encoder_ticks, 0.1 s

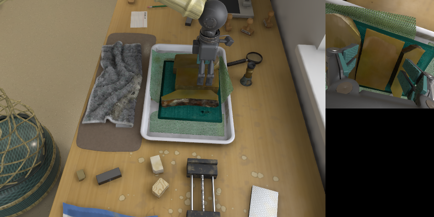R joints 113 -11 -49 67 52 -69 -13, 922 -428 73, 0 -1 -100, -46 -89 1, 99. Torso joints 479. Camera 483 -1052 799, 26 57 -78, 91 -40 0
3330,1925,1490,2806,2642,1265,1904,99,479

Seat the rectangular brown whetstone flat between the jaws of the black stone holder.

3330,1925,1490,2805,2642,1266,1902,99,478
